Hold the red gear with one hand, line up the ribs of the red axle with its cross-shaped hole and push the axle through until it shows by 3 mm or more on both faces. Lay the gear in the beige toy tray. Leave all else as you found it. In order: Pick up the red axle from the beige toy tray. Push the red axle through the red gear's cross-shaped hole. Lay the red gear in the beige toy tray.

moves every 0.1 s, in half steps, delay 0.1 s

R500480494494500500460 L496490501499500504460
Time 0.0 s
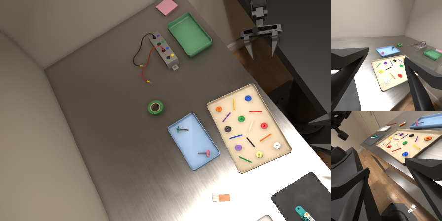C562 R531771420498531405402516507066 L551740332401513510511508599066

R493480489492500491460 L490500511504502495460
R483480482489498475460 L480516529507508484460
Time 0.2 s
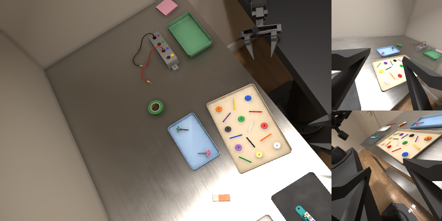C562 R531770420499531405402517507030 L551740332401513510511508599029

R473480474487498462488 L470532547511512472488
R464478467486498458500 L461536555511514466500
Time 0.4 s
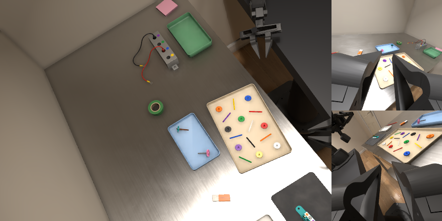C562 R530770419502530405404527506018 L550744335403521513514504599017

R462478467487496456500 L460540558510514463500
R467476466489494456500 L459544560508512463500
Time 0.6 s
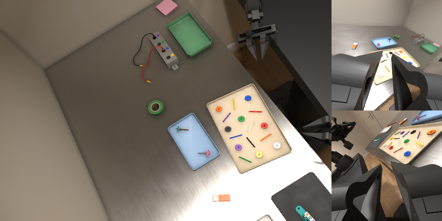C562 R527770417506527404408540505018 L547748340407531517518499598017

R467478466490492455500 L457546562504510461500
R465478465491490455500 L454548563502510461500
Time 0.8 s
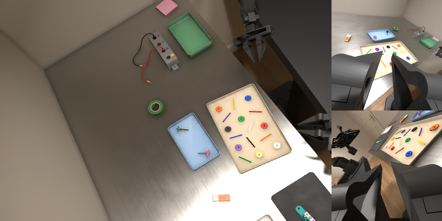C562 R525770415511525404414552503018 L545753344411542521521496598017

R467480466493488456500 L451550566500506460500
R466480468495486458500 L452554569498506461500
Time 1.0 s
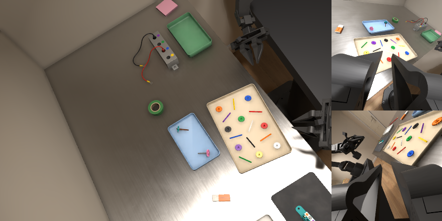C562 R523770413517522404422563501018 L542758349418552523522493597017

R466478470497486459500 L451556572496504461500
R464478469499484458500 L449556574493502462500
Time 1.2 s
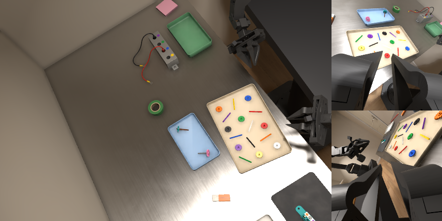C562 R521770411523520405431572499018 L539764354425562523522491597017

R462476469503482459500 L446556575493498462500
R462478469505480459500 L444558576491496463500
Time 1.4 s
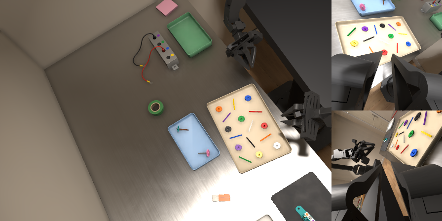C562 R519770409530519406441581497018 L536769359432570521521491597017

R462478469508480463500 L444562581490494465500
R462478469509478465500 L443562578488492467500
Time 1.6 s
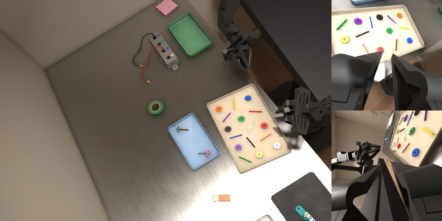C562 R516769407537518409451587497018 L532775365440578518519492598017

R462478469515476467500 L445556571488490473500
R457478469518476470500 L450548564488490479500
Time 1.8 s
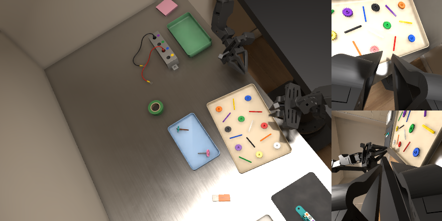C562 R514769405544518412461592499018 L529781370448584513515494599017

R460478474515480480500 L460532550492492487500
R470480482508488490500 L472514535
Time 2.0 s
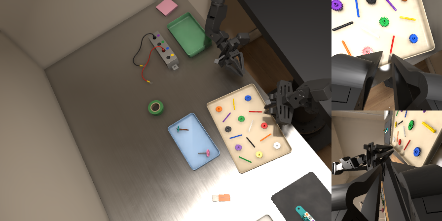C562 R511769403551520416469595503018 L526785374452587509512496599017

hold
hold
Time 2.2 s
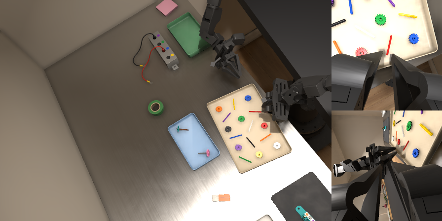C562 R510769403553521418470595505018 L525787375454588507511498599017

L486488512
L479492514502500507500
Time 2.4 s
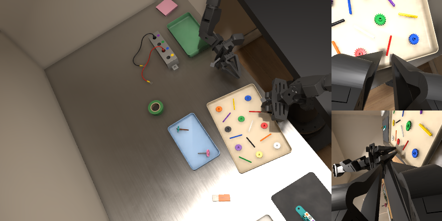C562 R510769403553521418470595505018 L525787375454588507511498599017

L472500516
L471506518501502509500
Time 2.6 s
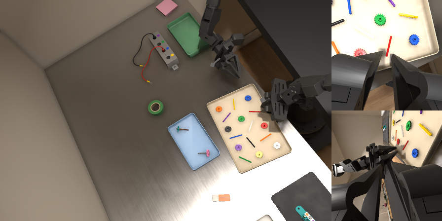C562 R510769403553521418470595505018 L524788376453588507510498599017

L476510515
L488516511501502504500
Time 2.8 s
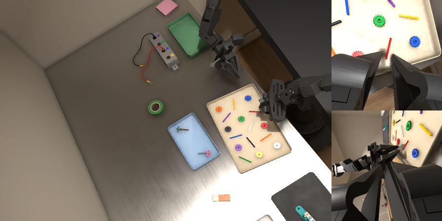C562 R510769403553521418470595505018 L523790376453588507510498599017

L498518508501502503500
L499516508
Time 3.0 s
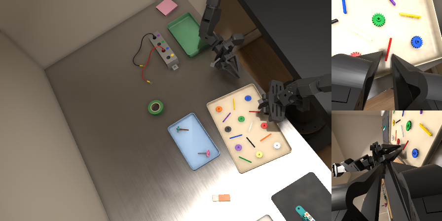C562 R510769403553521418470595505018 L522792376453588506510498599017

L499510508
hold
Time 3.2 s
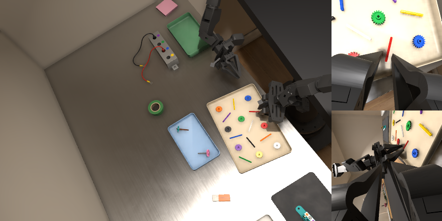C562 R510769403553521418470595505018 L522793376452588507510498599017

hold
L500500506500502500500
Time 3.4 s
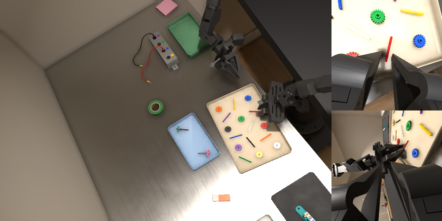C562 R510769403553521418470595505018 L522794376452587507511498599017

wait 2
L496492505501502503500
L494486504
L492486504501502504482
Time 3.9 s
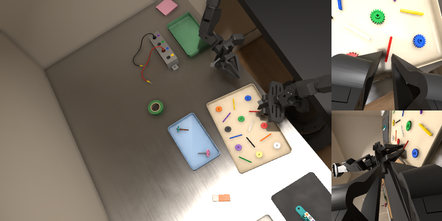C562 R510769403553521418470595505018 L522794376452587507511498599017

hold
hold
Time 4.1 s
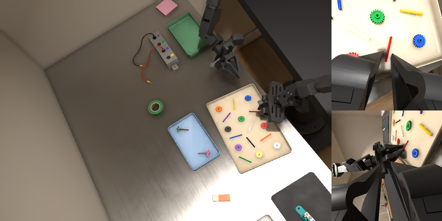C562 R510769403553521418470595505018 L522793376452587507511498599003

L494486504
hold
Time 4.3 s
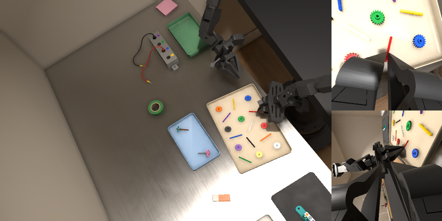C562 R510769403553521418470595505018 L522793376452587507512499599003

hold
L489450509502502507500
L481418513500508513500
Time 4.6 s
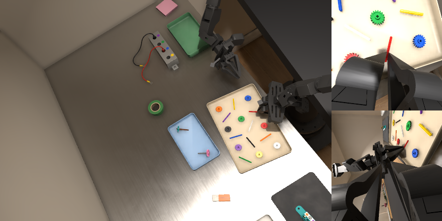C562 R510769403553521418470595505018 L522793376452587507512499599003

L476406515498528525500
R496478492 L473414519496548537500
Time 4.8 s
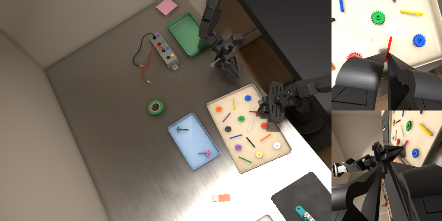C562 R510769403553521418470595505018 L522790376451587506514501599003

R501478490501496498500 L476436522498566544500
R509480486506490496500 L482456517499572542500
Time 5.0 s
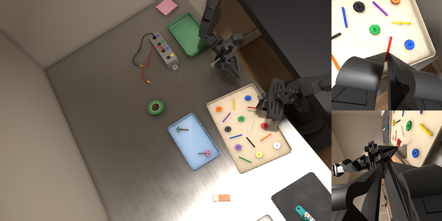C562 R510769403553521418470595505018 L520785378445582513527503596003

R511480485511488493500 L482470515500574538500
R513482485513486494500 L484478518501574534500
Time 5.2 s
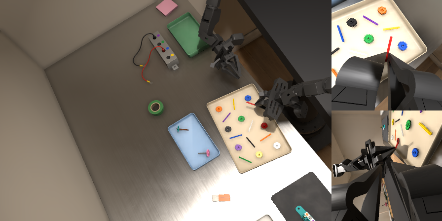C562 R510769402556523420472596508018 L519783379441577524545508589003

R513484485515486494500 L481476521505572531500
R514484483516486497500 L478474522508572528500
